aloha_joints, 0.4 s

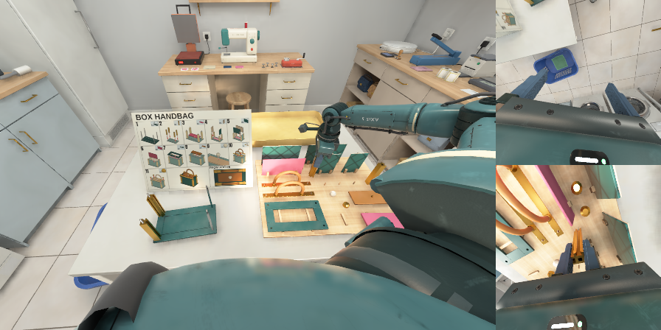R joints 79 80 -102 86 -91 67 -41, 400 -517 90, 0 0 -100, 74 -67 0, 19. L joints 130 55 -112 80 -70 105 -119, 475 377 426, 0 0 -100, -61 79 0, 110. Torso joints 476. Base. Head -29 46. Camera 100 -39 585, 61 -34 -72, -49 -87 0
[2.262, 0.964, -1.946, 1.394, -1.229, 1.834, -2.078, 1.00, 1.379, 1.392, -1.773, 1.508, -1.583, 1.177, -0.712, 0.17, 0.476, 0.000, 0.000, 0.000, -0.510, 0.801]

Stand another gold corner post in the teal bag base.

[2.262, 0.964, -1.946, 1.394, -1.229, 1.834, -2.078, 1.00, 1.388, 1.399, -1.766, 1.516, -1.585, 1.192, -0.711, 0.00, 0.476, 0.000, 0.000, 0.000, -0.508, 0.801]
